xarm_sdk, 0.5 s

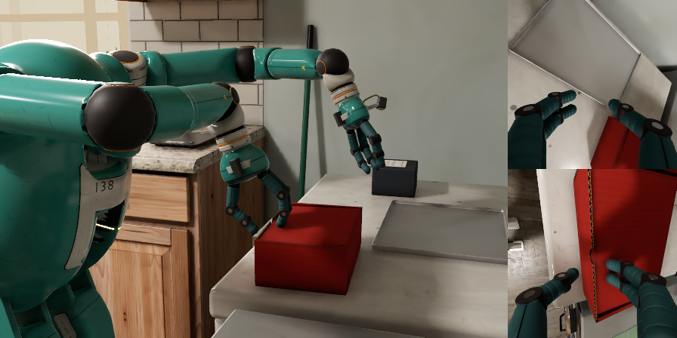R 471 -28 85, 37 2 -93, 93 4 37, 39, tips 0 -28 145, 12 28 147, -12 28 146. L 631 262 144, 45 -17 -88, 40 -84 36, 46, tips 0 32 145, 12 -31 146, -12 -31 146. Base. Camera 774 -1059 435, -29 93 -23, 95 30 -1
right.set_servo_cartesian([471.0, -28.4, 85.3, 158.2, -0.4, 92.6])
right.set_gripper_position(263)
right.move_thumb(0.0, -28.3, 145.0)
right.move_index(11.5, 27.8, 146.5)
right.move_middle(-11.5, 28.0, 146.4)
left.set_servo_cartesian([630.6, 262.0, 143.9, 157.5, -18.0, 32.7])
left.set_gripper_position(310)
left.move_thumb(0.0, 32.2, 145.3)
left.move_index(11.5, -31.2, 146.4)
left.move_middle(-11.5, -30.6, 146.3)
base.move(0.0, 0.0, 0.0)

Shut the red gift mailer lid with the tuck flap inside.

right.set_servo_cartesian([471.0, -29.1, 82.3, 158.7, -0.3, 92.6])
right.set_gripper_position(245)
right.move_thumb(0.0, -28.6, 145.0)
right.move_index(11.5, 24.7, 146.5)
right.move_middle(-11.5, 24.1, 146.5)
left.set_servo_cartesian([603.2, 379.6, 150.6, 148.5, -15.0, 55.5])
left.set_gripper_position(312)
left.move_thumb(0.0, 32.7, 146.1)
left.move_index(11.5, -31.6, 146.4)
left.move_middle(-11.5, -30.6, 146.4)
base.move(0.1, 0.2, 0.0)
